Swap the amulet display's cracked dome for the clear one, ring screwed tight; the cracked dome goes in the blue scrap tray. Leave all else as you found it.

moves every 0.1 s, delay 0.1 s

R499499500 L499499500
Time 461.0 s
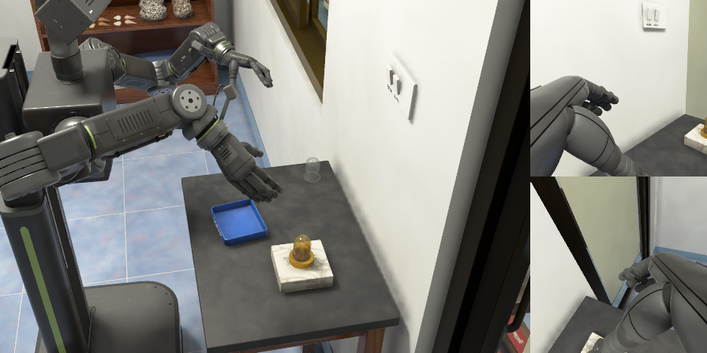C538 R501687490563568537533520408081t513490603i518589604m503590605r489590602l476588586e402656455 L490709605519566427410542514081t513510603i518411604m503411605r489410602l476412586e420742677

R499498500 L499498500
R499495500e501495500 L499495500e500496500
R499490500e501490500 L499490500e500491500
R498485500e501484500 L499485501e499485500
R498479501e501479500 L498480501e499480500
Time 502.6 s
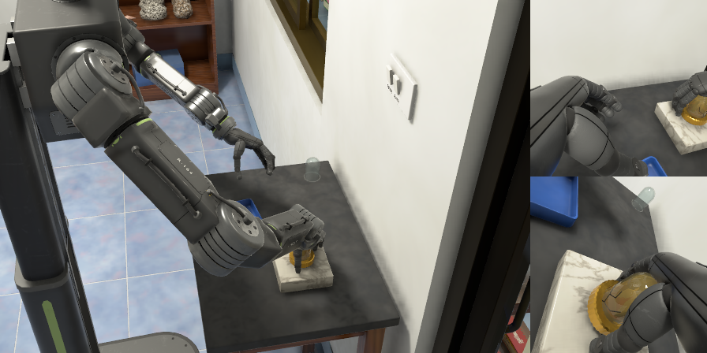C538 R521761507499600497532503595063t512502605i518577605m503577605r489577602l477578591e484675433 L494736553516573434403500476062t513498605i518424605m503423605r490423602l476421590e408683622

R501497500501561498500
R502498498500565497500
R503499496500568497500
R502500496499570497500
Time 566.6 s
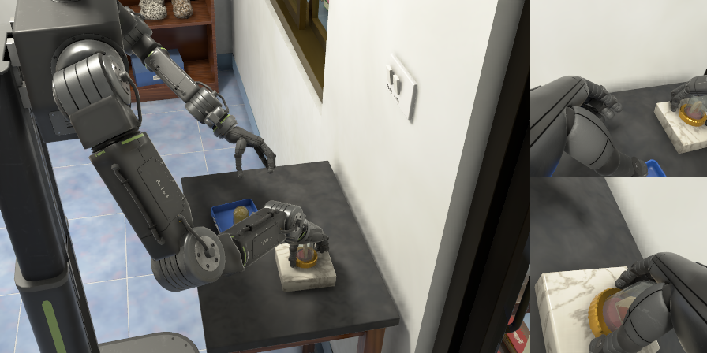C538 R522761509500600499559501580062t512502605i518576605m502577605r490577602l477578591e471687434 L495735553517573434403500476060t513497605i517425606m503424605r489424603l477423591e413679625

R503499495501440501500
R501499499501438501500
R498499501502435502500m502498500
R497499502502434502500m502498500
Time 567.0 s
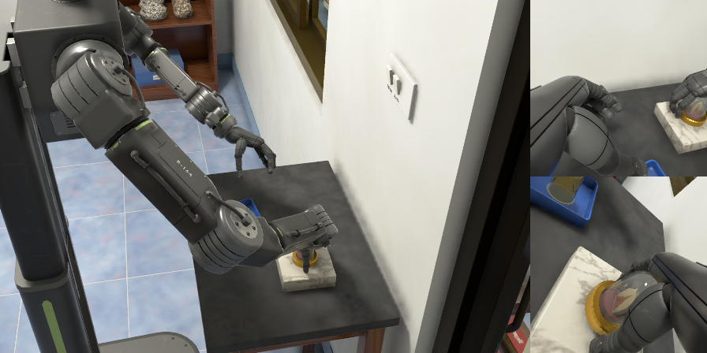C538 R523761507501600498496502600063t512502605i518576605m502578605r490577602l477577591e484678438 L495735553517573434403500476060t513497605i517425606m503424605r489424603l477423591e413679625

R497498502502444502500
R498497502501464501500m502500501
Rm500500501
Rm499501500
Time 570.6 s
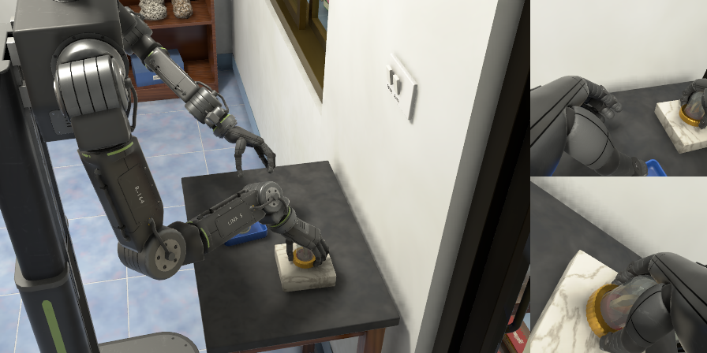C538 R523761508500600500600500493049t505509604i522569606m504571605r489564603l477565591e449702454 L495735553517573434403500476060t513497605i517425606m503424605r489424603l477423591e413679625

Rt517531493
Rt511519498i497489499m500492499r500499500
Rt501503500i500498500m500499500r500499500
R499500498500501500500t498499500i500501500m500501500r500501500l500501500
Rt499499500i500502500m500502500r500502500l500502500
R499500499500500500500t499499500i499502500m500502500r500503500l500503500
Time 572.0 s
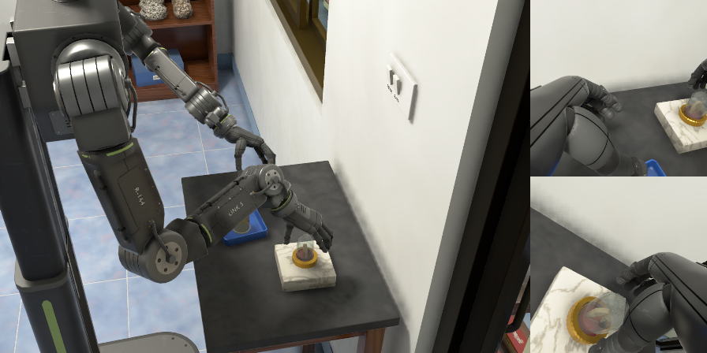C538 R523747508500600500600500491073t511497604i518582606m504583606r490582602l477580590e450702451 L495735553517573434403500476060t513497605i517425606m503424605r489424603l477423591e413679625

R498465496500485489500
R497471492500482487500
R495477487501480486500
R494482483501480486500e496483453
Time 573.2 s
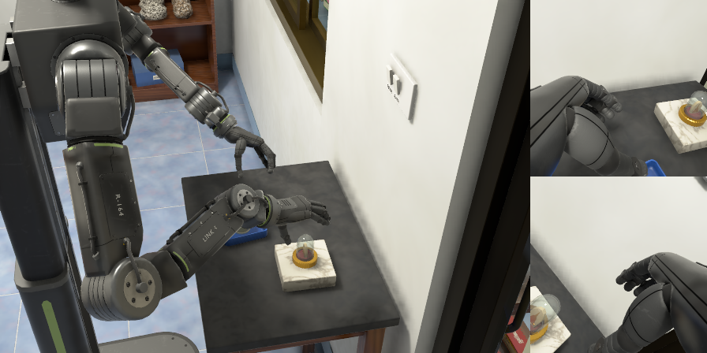C538 R520726493538591514579460547073t512497604i518582606m504582606r490582602l477579590e444683413 L495735553517573434403500476060t513497605i517425606m503424605r489424603l477423591e413679625

R495494484500488492500
hold
hold
hold
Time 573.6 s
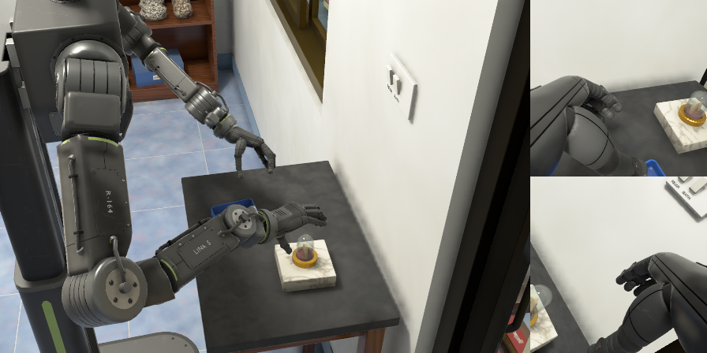C538 R519724486545587521566452559073t512497604i518582606m504582606r490582602l477579590e442676405 L495735553517573434403500476060t513497605i517425606m503424605r489424603l477423591e413679625

hold
hold
hold
hold
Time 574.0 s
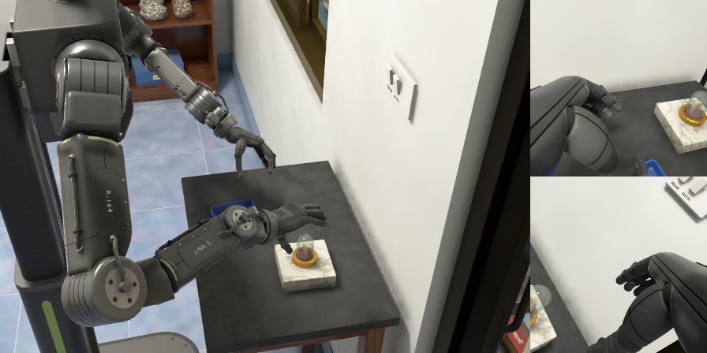C538 R519723487545587521565452559073t512497604i518582606m504582606r490582602l477579590e441676405 L495735553517573434403500476060t513497605i517425606m503424605r489424603l477423591e413679625

hold
hold
hold
hold
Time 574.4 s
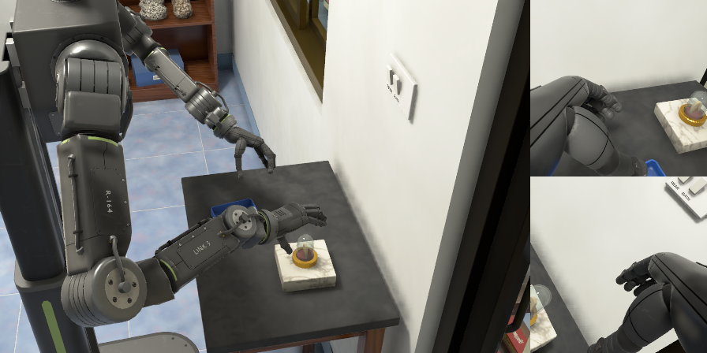C538 R519723486545587521565452559073t512497604i518582606m504582606r490582602l477579590e441676405 L495735553517573434403500476060t513497605i517425606m503424605r489424603l477423591e413679625

done
